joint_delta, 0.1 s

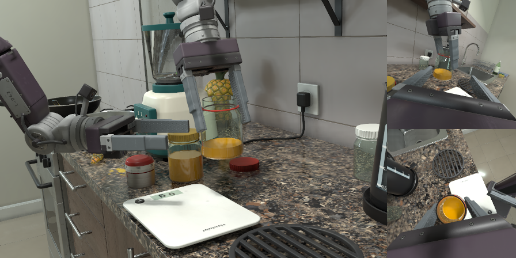R joints 30 48 86 -27 57 127, 366 -482 161, -30 -27 -92, -66 75 -1, 75. L joints -49 89 66 138 72 16, 343 -393 142, 2 -100 0, -100 -2 0, 110. Torso joints 831. Camera -389 -684 327, 92 32 -22, 31 -95 -6

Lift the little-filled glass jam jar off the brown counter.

R492470541538536598490 L500500501500500500500
